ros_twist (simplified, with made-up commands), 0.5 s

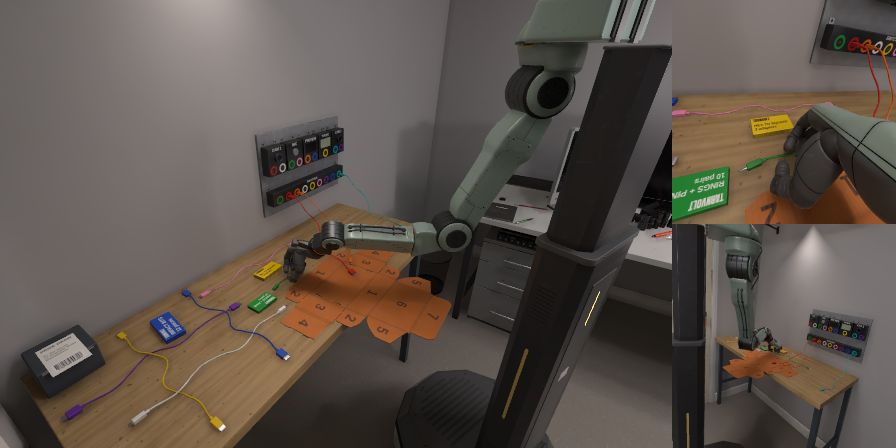R 497 504 26, 10 43 -90, 97 -22 0, 9, tips 22 36 128, 23 77 131, 8 53 90, -14 49 79. Base. Camera -363 879 689, 74 -50 -45, -56 -83 0

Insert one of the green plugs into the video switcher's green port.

twist: {linear: {x: 0.002, y: 0.011, z: -0.004}, angular: {x: 0.00, y: 0.00, z: 0.28}}
gripper: {position: 0.005}
thumb: {thumb_x: 0.000, thumb_y: 0.009, thumb_z: -0.002}
index: {index_x: 0.001, index_y: -0.011, index_z: -0.002}
middle: {middle_x: 0.000, middle_y: 0.000, middle_z: -0.003}
ring: {ring_x: 0.000, ring_y: 0.000, ring_z: 0.000}
cmd_vel: {linear: {x: 0.000, y: 0.000}, angular: {z: 0.000}}
